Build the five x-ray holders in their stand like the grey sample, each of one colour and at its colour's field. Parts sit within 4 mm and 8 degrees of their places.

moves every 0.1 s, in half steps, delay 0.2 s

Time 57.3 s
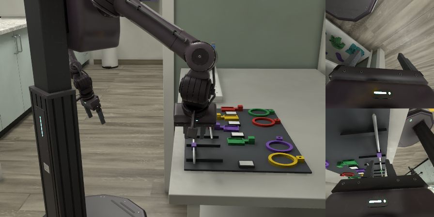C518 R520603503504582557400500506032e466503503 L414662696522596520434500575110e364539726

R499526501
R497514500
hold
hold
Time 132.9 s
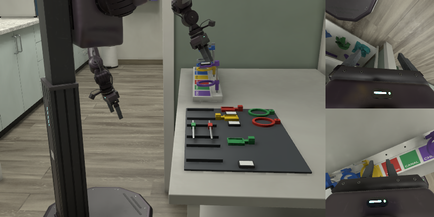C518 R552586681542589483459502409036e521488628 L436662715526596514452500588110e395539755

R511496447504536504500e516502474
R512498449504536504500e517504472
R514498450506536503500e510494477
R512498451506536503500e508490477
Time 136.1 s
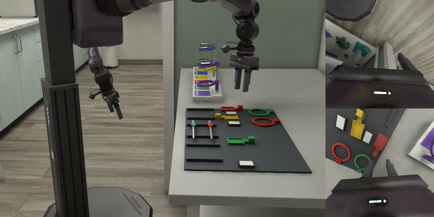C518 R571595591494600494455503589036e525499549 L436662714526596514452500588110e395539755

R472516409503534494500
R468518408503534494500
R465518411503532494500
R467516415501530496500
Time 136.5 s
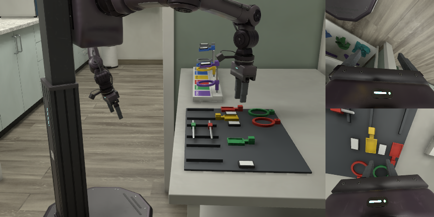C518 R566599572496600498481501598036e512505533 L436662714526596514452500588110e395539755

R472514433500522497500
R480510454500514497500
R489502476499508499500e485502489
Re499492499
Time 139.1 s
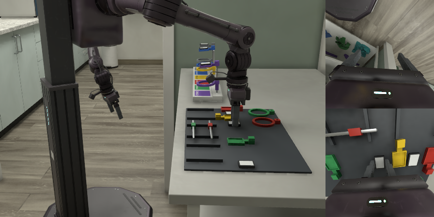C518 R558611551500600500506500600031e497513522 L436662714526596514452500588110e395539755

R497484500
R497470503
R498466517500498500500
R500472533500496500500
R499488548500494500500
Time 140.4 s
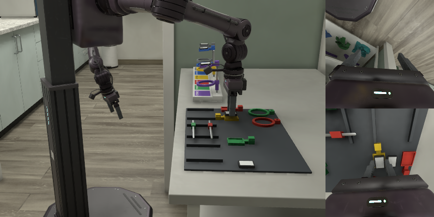C518 R558607566500600500501500600030e503511525 L436662714526596514452500588110e395539755

R501512499
R500512497
R499508499499500499500
R499504501
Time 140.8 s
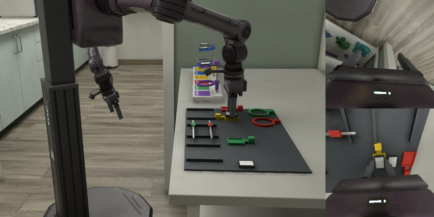C518 R558609565500600500500500600030e503511525 L436662714526596514452500588110e395539755

hold
R497500500
hold
R497500500500500500510
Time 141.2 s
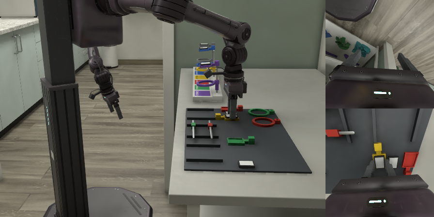C518 R558610565501600500500500600030e504511525 L436662714526596514452500588110e395539755

R497500500500500500505
hold
hold
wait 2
R499496499
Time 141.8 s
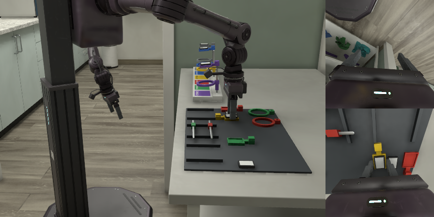C518 R558610566500600500500500600035e504511525 L436662714526596514452500588110e395539755

R496478499
R492462500
R473466502
R453482500
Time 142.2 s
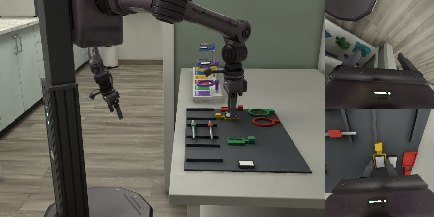C518 R558607565501600500500500600035e503511525 L436662714526596514452500588110e395539755

R448490501
R452496499
R470498500
hold
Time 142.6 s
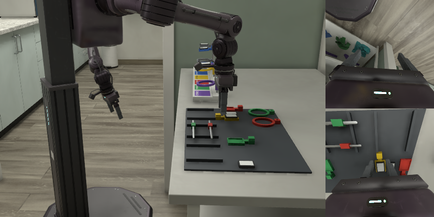C518 R549603566501600500500500600035e496513521 L436662714526596514452500588110e395539755

hold
hold
R497516500
R497532500
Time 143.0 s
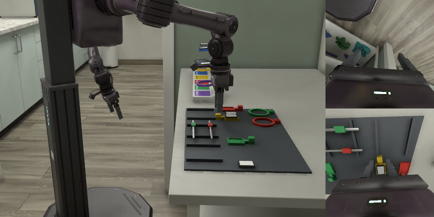C518 R546604566501600500500500600035e493513520 L436662714526596514452500588110e395539755

R497536500
R497530500501500501500
R499518499
R500504500500500500500
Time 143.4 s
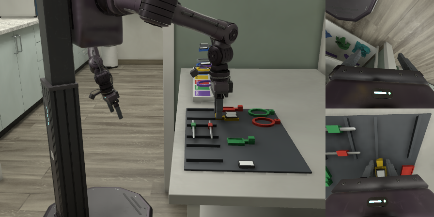C518 R546610565500600500500500600035e495513520 L436662714526596514452500588110e395539755

R497498500
R497498500500500500465
R497498500
hold
hold
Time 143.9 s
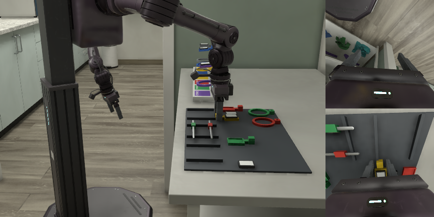C518 R546612565499600500500500600035e496513521 L436662714526596514452500588110e395539755

hold
hold
hold
hold
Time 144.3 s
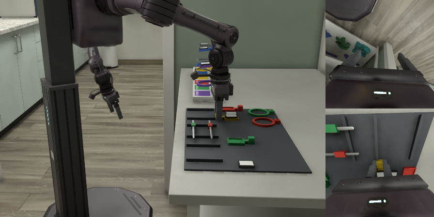C518 R546612565499600500500500600017e496513521 L436662714526596514452500588110e395539755

R496478502
R493458505499496499500
R486460515499488499500
R477472525500478500500
R469482534500470500500
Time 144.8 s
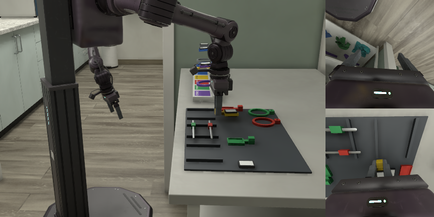C518 R546606566500600500497500600017e494513520 L436662714526596514452500588110e395539755

R465486541500466500500
R462488544500464500500
R461490545500462500500
R461490545500462500500
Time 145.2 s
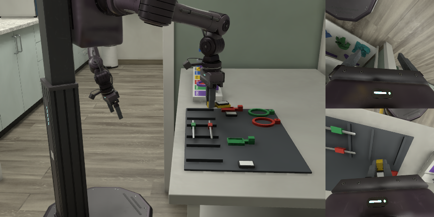C518 R539603574500600500474500597017e494512520 L436662714526596514452500588110e395539755

R459490544500462500500
R461490543501462501500
R462488544501462501500
R462488544500462500500
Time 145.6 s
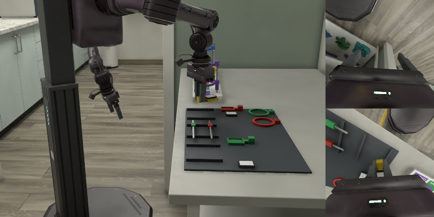C518 R530601584500600500447500585017e498512522 L436662714526596514452500588110e395539755

R465488544500462500500
R469486545500464500500
R472484548500464500500
R475484548500462500500e547482538 Le501500501
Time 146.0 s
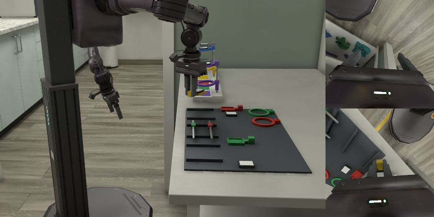C518 R523598594500600500425500566017e504511526 L436662714526596514452500588110e395539755

R478484548500462500500e547480541
R484480547500462500500e544478541
R484480547501462501500
R489478550500464500500
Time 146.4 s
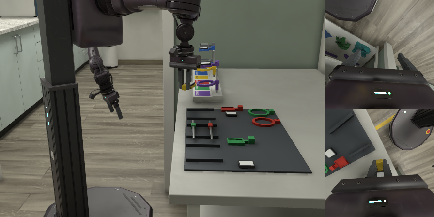C518 R518595605500600499409500542017e513507534 L436662714526596514452500588110e395539755

R494476551500464500500e540470556
R498474552500462500500e536460558
R501474552500462500500e531454558
R506472552503462500500e519452559
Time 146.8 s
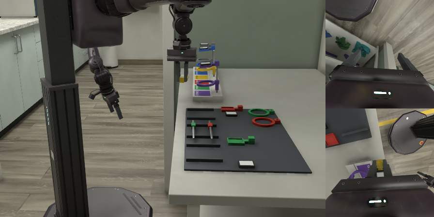C518 R517590616500600499401500515017e523502545 L436662714526596514452500588110e395539755

R511470553503462500500
R516466556500462500500e516464556
R522466556500464500500e510454560
R524468557500464500500e505456559
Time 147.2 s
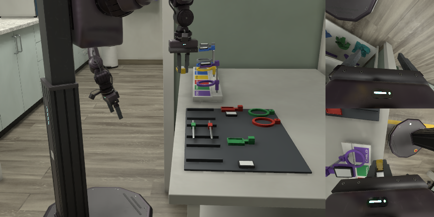C518 R518584628500600500401500485017e528492557 L436662714526596514452500588110e395539755

R525470558501462499500e505468556
R528472558501462499500
R529474560500462500500
R529478560500462500500
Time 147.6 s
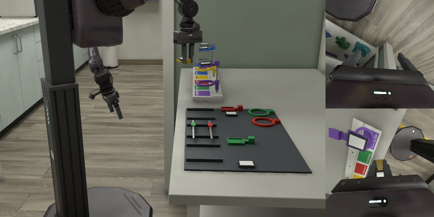C518 R524577641500600500410500457017e529484570 L436662715526596514452500588110e395539755

R531480561501464499500
R532484562503464500500
R531486564501462501500
R534490564500462500500e490488573
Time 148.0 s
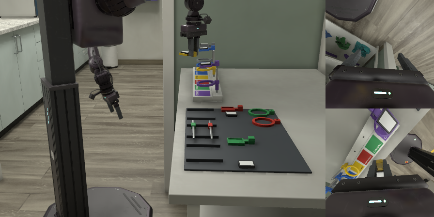C518 R531572655500600500425500434017e530480583 L436662715526596514452500588110e395539755

R534492564501462499500e486488574
R535494565501462499500
R535496565501462499500
R537498566501462499500
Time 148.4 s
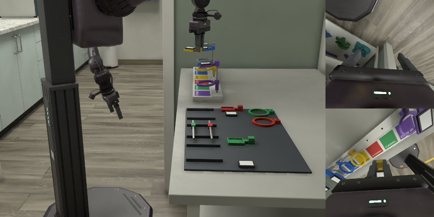C518 R539571670500600500448500415017e528477598 L436662715526596514452500588110e395539755

R537500566501464499500
R537504564500464500500
R533506558500466500500
R526502548501474499500
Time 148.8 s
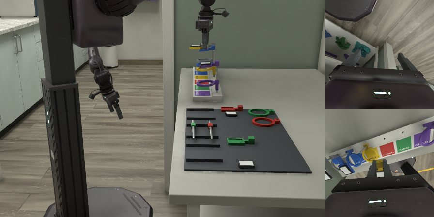C518 R547571685500600500474500403017e524479614 L436662715526596514452500588110e395539755

R518502533501482499500
R509500514501490499500
hold
R500498494
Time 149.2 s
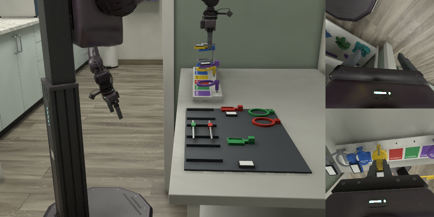C518 R553572695500600500492500400017e518483628 L436662715526596514452500588110e395539755

hold
hold
hold
R498500496
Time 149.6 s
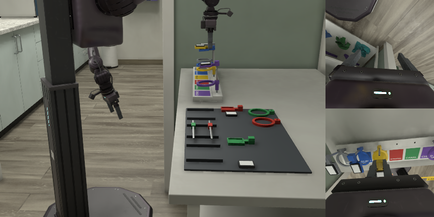C518 R553572695500600500492500400017e518483629 L436662714526596514452500588110e395539755

R500500494
hold
hold
hold
R507500495
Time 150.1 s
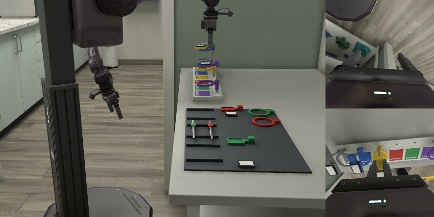C518 R553572695500600500492500400017e518483628 L436662715526596514452500588110e395539755

R515500495500500497500
R518500495500500494500
R515502495
R510508495500500497500
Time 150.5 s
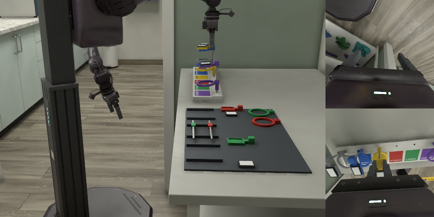C518 R555572695502600500492500400017e518484629 L436662715526596514452500588110e395539755

R503516497
R500522497e506526505
R500524494e510530501
R500516494
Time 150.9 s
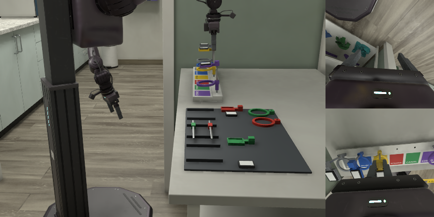C518 R557575695504600499492500400017e518485630 L436662715526596514452500588110e395539755

hold
hold
R497502497500500500518
hold
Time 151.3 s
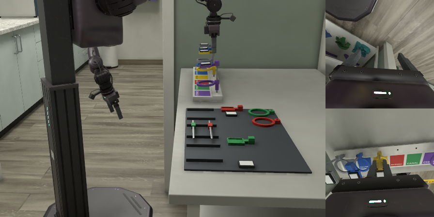C518 R557578695504600500492500400017e520488630 L436662714526596514452500588110e395539755

hold
hold
hold
R498496496
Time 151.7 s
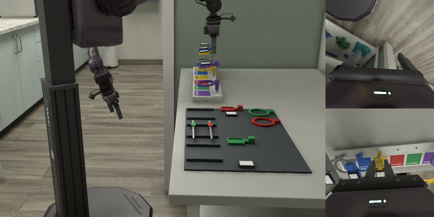C518 R557578695504600499492500400032e519489630 L436662715526596514452500588110e395539755

R498492496
R498476496
R498460493501500501497
R502458480501504501500
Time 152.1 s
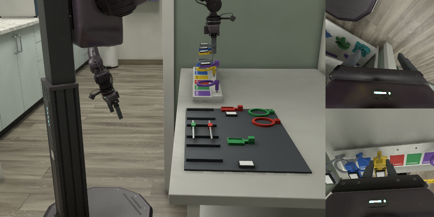C518 R557577695504600499492500400035e520488630 L436662715526596514452500588110e395539755

R507468463503510503500
R514482437506516505500
R521492416509522508500
R523496401510526509500
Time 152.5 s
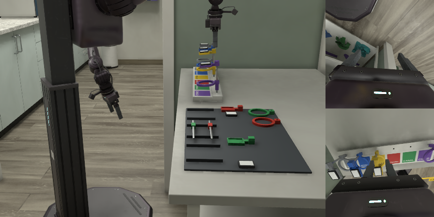C518 R559569690502600501487501401032e521484625 L436662715526596514452500588110e395539755

R523496399510526509500
R523494399509528508500
R521496400509528508500
R516500400510528509500e504508398
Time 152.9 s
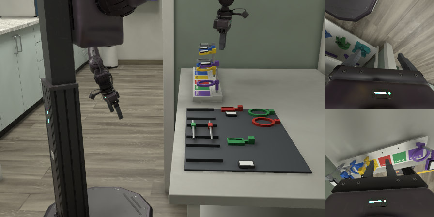C518 R564569669497600509468507406032e530482601 L436662714526596514452500588110e395539755

R513504398510528509500
R507508398510530509500
R503512397510532509500
R497514397512532511500
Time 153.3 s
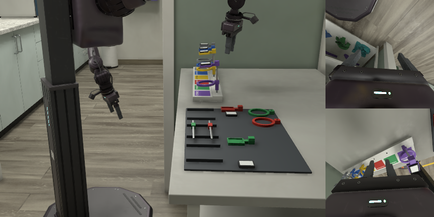C518 R568569647493598518448512416032e531484576 L436662715526596514452500588110e395539755

R492514400512532511500
R486518403510532509500
R482522402510532509500
R478524403512532511500
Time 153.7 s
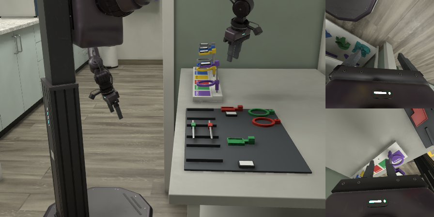C518 R567572625491595529427514433032e525492552 L436662714526596514452500588110e395539755

R475526406512532511500
R471528408510530509500
R469528409510528509500
R467530409509528508500
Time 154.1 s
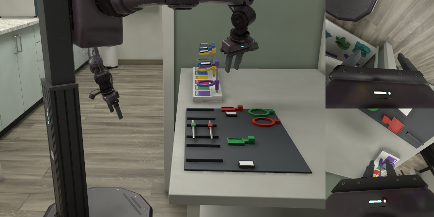C518 R562578603492592539412512454032e512503532 L436662714526596514452500588110e395539755

R465530411509526508500
R462532411509524508500e425528463
R462532411509524508500e427512470
R461532410507522507500e430502476
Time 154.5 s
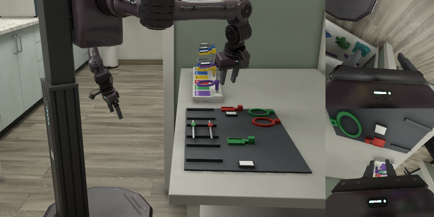C518 R555585584495588548404509474032e494515520 L436662714526596514452500588110e395539755

R461532412506520505500e436494481
R458534413507520507500
R458532415507520507500
R460532420506518505500
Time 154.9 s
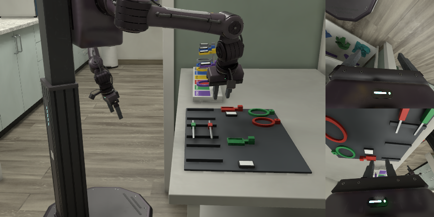C518 R547593563499585553401505490032e478516514 L436662714526596514452500588110e395539755

R460532425504516504500
R468526440503512503500
R476516459503508503500
R486508479
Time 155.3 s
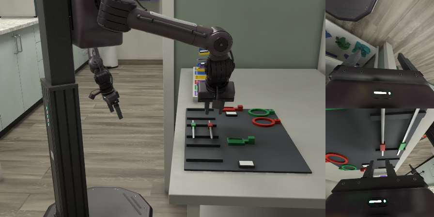C518 R539600546503582557400501504032e467515513 L436662714526596514452500588110e395539755

hold
hold
hold
hold
